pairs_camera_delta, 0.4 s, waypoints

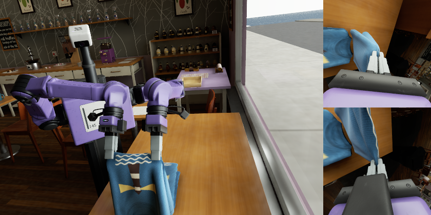R -166 155 710, -1 98 -21, -23 -21 -95, 9. L -17 151 675, -2 98 -20, -23 -20 -95, 7. Base. Camera 1444, -11 -93 -35

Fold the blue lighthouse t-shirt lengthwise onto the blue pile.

R: position x=+8 y=+14 z=+33 rotation rx=-1.5 ry=+0.1 rz=+0.4 grip=-3 | L: position x=+8 y=+14 z=+34 rotation rx=+2.5 ry=+0.1 rz=-0.5 grip=-1 | base forward=+0 left=+0 turn_left=+0.0
